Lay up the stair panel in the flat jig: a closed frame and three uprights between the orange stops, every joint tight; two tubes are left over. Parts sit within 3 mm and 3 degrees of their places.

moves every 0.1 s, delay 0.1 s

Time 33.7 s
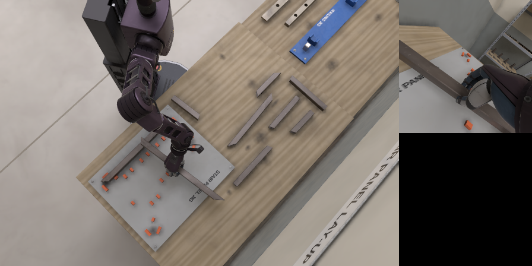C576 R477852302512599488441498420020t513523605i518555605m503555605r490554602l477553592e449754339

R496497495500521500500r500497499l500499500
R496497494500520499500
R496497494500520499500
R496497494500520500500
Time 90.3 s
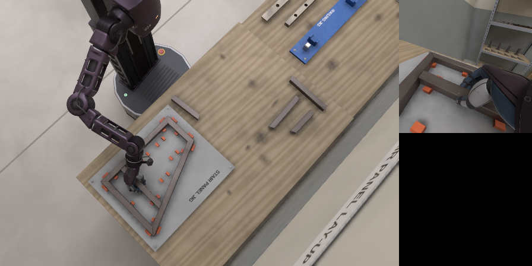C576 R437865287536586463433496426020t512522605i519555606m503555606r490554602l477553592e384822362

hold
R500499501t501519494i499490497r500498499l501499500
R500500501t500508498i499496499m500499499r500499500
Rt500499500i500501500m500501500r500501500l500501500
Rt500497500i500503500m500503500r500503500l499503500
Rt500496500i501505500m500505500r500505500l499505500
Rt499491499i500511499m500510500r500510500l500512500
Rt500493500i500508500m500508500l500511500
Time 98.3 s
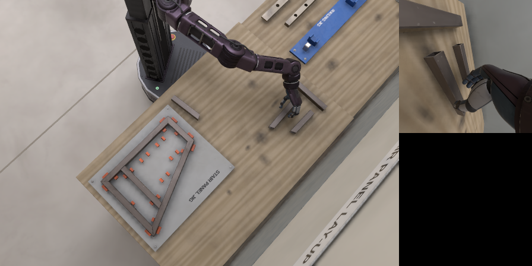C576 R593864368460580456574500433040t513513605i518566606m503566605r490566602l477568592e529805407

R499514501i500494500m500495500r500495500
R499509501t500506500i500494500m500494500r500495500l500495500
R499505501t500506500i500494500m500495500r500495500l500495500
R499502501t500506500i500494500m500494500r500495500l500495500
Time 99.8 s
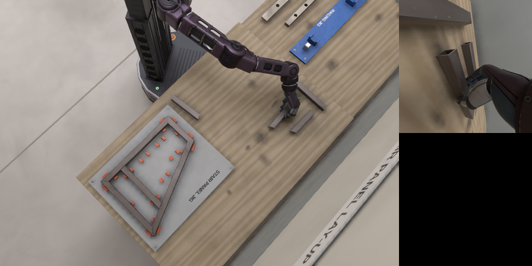C576 R593870368460580456574500433020t512523604i517556606m504556605r489553603l477552592e530809408

R499478501
R499471502
R500468501t499518494
R500472501
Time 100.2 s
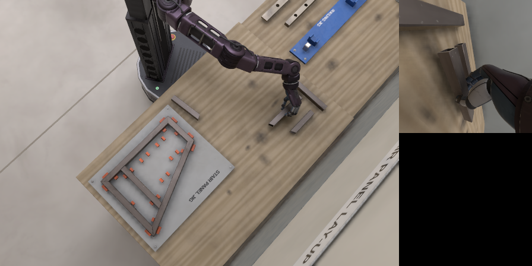C576 R593863368460580456574500433020t515523604i517556606m504556605r489551602l477552592e529805406

R500480502
R499488502
hold
R499497501
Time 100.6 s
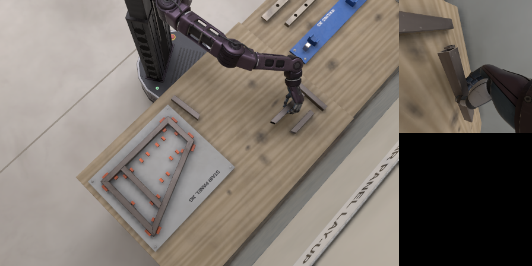C576 R593856368460580456574500433020t515523604i517556606m504556605r489551602l477552592e528800405

Rt498518494m500496499r501497499
hold
hold
B498498501
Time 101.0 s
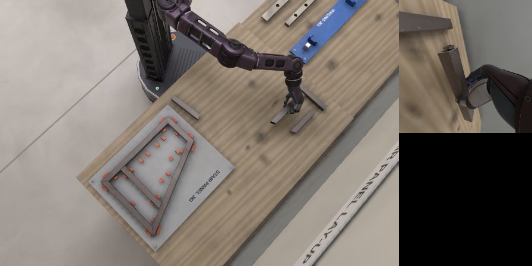C576 R593855368460580456574500433020t514523604i517556606m504556605r490551603l477552592e528800405

B495494503
Rt497518494 B490490505
B486487506
B483483508
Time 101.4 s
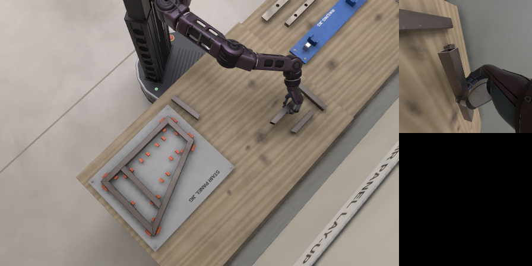C576 R593855368460580455575500433020t514523604i517556606m504556605r490551603l477552592e526800404

B480479510
B476475512
B472471514
B470468515
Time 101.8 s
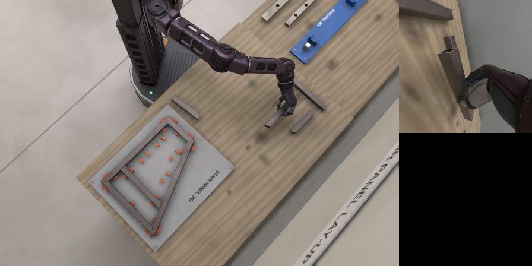C576 R585855365462580454577500436020t513523604i517556606m504556605r490552603l477552592e518800399

B466465517
B463462518
B461459520
B459456521
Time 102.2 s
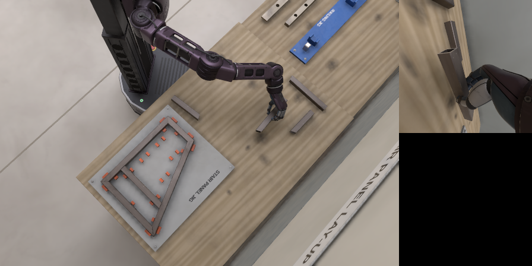C576 R574855360464580452580500440020t513523604i517556606m504556605r490552603l477552592e505800391

B457455521
B454452522
Rt498517494r500495498 B452450524
B452450524
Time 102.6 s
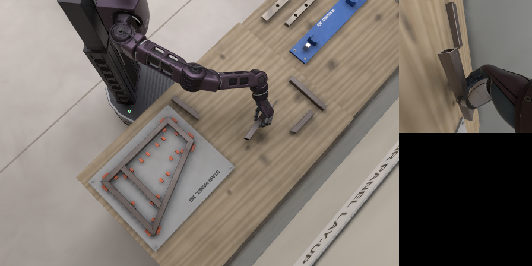C576 R560855353467580450584500445020t513523604i517556606m504556605r490552603l477552592e489800379

B450448525
B451448525
B450447525
B450446525
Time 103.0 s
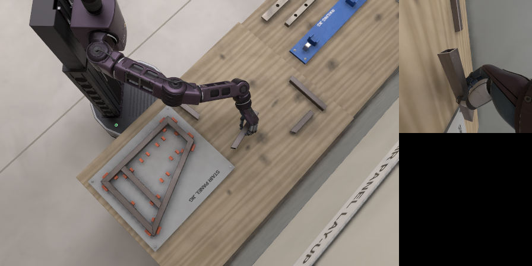C576 R545855343471580448588500452020t513523604i517556606m504556605r489551602l477552592e472800365

B449446526
B449446526
B451448525
B452449524
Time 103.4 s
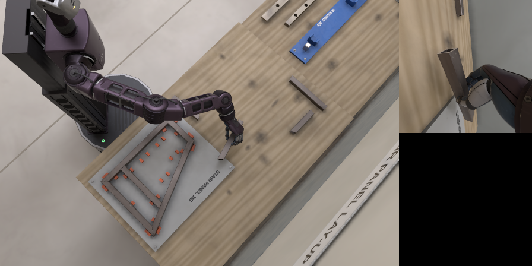C576 R530855332475580446591500459020t513523604i517556606m504556605r489551602l477552592e456800348

B452450524
B453451523
B456454522
B457455521
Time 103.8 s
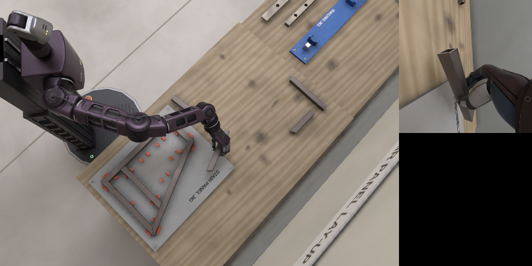C576 R516855321479580444594500465020t513523604i517556606m504556605r489551602l477552592e442800331

B460458520
B463461519
B465464518
B468467516
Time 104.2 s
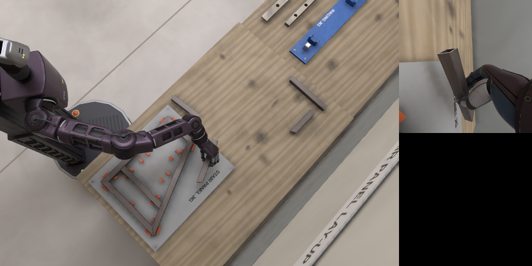C576 R506855311483580443596500471020t513523604i517556606m504556605r489551602l477552592e430800316

B471470514
B474474512
B478477511
B481480510
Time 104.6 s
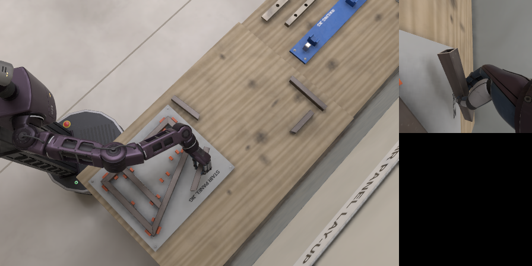C576 R499855304485580442597500475020t513523604i517556606m504556605r489551602l477552592e423800305

B485484508
Rt497517495r501495498 B489489505
B492493503
B496496502
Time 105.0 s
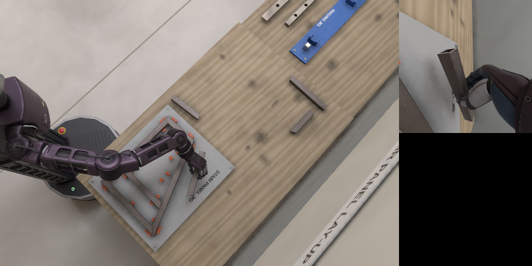C576 R495855298487580442598500478020t513523604i517556606m504556605r489551602l477552592e419800299

hold
hold
hold
hold
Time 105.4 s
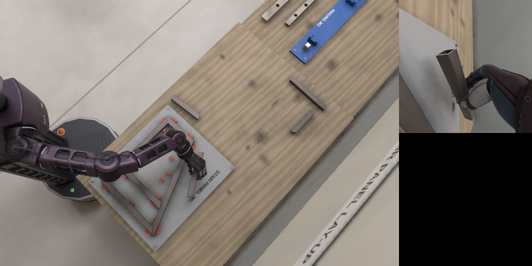C576 R494855298487580442598500478020t512522605i517555606m504556605r489551602l477552592e419800298

R495494501500498500500
R491491502500495500500
R484491503500490500500
R477492503500486500500
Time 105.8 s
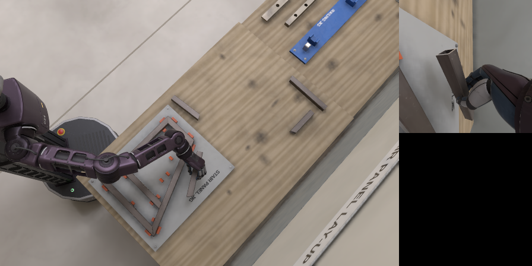C576 R493854298489580441598500481020t512522605i517555606m504556605r489552602l477552592e418799296

R471495504500483501500
R470496504500481501500
R470497505501481501500
R469498505501481501500
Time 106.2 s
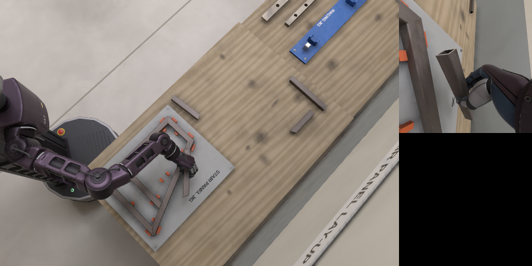C576 R485852299500580440600500500020t512522605i517555606m504556605r489552602l477552592e413794281

R469499504500481501500
R470499504500481501500t499518495i500490497
R470500504500481501500
R470500505500480501500
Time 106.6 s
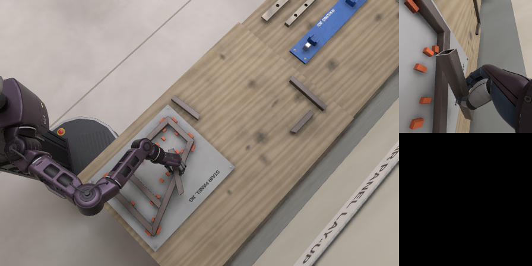C576 R473852301517580443596501529020t512522605i517555606m504556605r489552602l477552592e405793268

R470501504500481501500
R470500504500481501500
R470501504500481501500
R470503504500481501500
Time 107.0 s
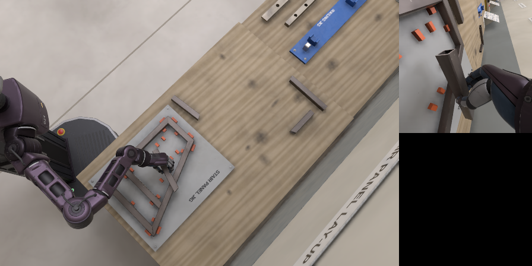C576 R463853303529581448586502550020t512523605i518555606m504556605r490552602l477552592e396794258

R472505503500482501500
R474507503500483501500
R481509503500487501500
R487511502500492500500
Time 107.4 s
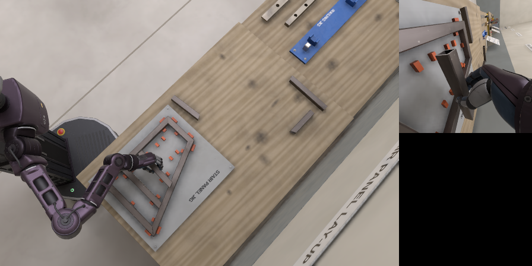C576 R452855304541581458569502573020t512522605i518555606m504556605r490552602l477552592e387797250

hold
R497503501t500518494r501494497
hold
hold
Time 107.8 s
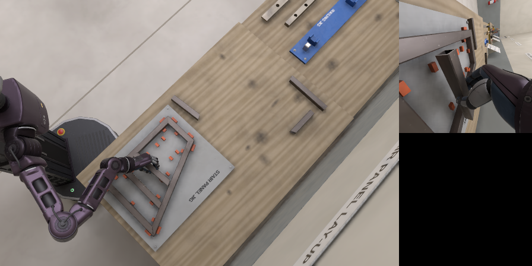C576 R449858305544581462563502577020t512522605i518555606m504556605r490552602l477552592e385799248

hold
Rm500497499r500496498
R500498501
R501498502
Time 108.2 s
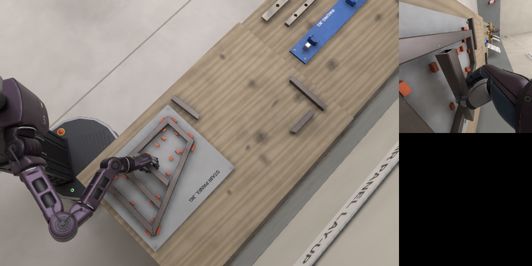C576 R448859305544581461563502577020t513523605i518555606m504556605r490551602l477552592e385799248

hold
hold
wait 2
R499500501500501500500
R499501501501502501500
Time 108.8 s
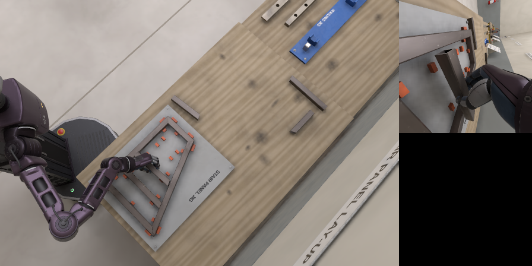C576 R449859305544581461563502577020t513523605i518555606m503556605r490552602l477552592e385799248

R499502501502503501500
R498502501502503501500
R498502501501502500500
R499502502
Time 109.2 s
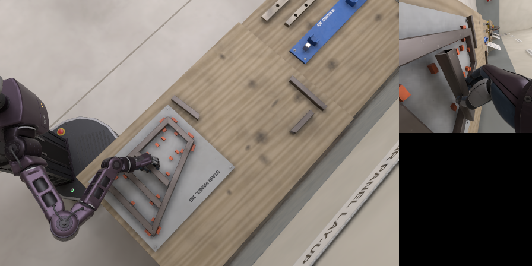C576 R449860305542582462566502575020t513523605i518555606m503556605r490552602l477552592e386799249

R499503502
R499503502
R500503502
R501503504
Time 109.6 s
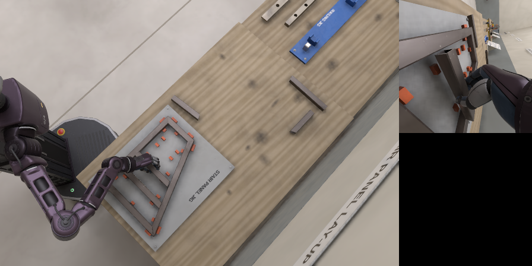C576 R449861305542582462566501575020t513523605i518555606m503556605r490552602l477552592e386800249

R502502505
R502501506
R501501504
R500502503
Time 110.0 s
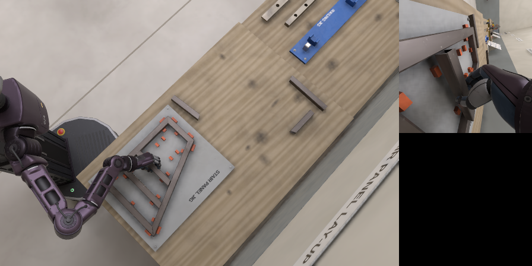C576 R450863306542583462566501575020t513523605i518555606m503556605r490552602l477552592e388800250

R499503502
R499504502e501505500
R499505501e501506500
R499505501e501504500
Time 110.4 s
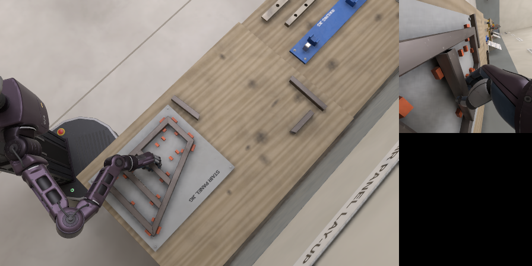C576 R450864307541583462566501575020t513523605i518555606m503556605r490552602l477552592e389800251

R499504501e500502501
R499503501e500502501
hold
hold
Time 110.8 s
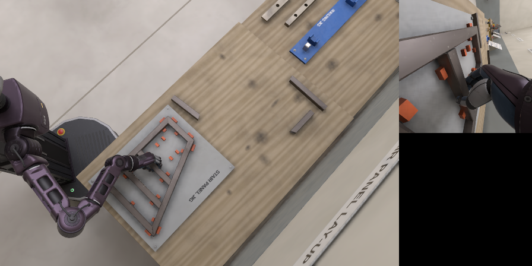C576 R450867307542582462566501575020t513523605i518555606m503556605r489552601l477552592e390802252

Rt498515496i500491497r501497499
Rt499506499i500496499m500499500r500499500
Rt500499500i500501500m500501500r500501500l500501500
Rt500497500i500503500m500503500r500503500l500503500
Rt500496500i500505500m500505500r500505500l500505500
Rt500491500i500509500m500509500r500510500l500513500
Rt500493500i500507500m500506500r500510500l500511500
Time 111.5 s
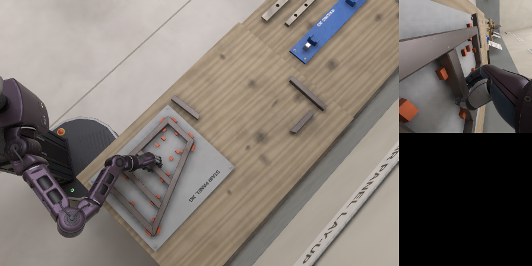C576 R450867307542582462566501575028t513519605i518559606m503559605r490555602l477556592e390802252

Rt500496500r500508500l500509500
Ri500501500
R499497500t500499500i500501500m500502500r500503500l500503500
R499490500
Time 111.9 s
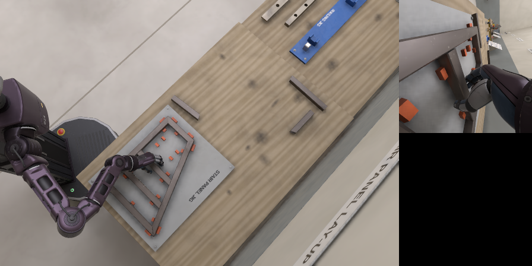C576 R450867307542582462566501575039t513514605i518565606m503564605r490564602l477566592e390802252

R501481505
R506472515
R512471528
R519478540499499499500
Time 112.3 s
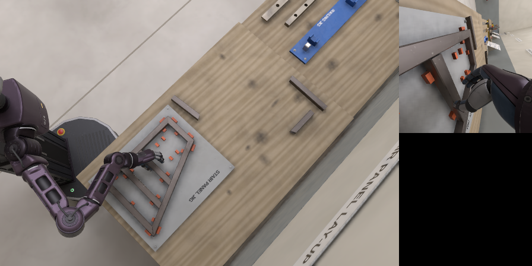C576 R452859310542582462566501575041t513513605i518566606m503566605r490566602l477568592e390800252

R523488548
R524495552499499499500
R524497553
R524498553500499499500
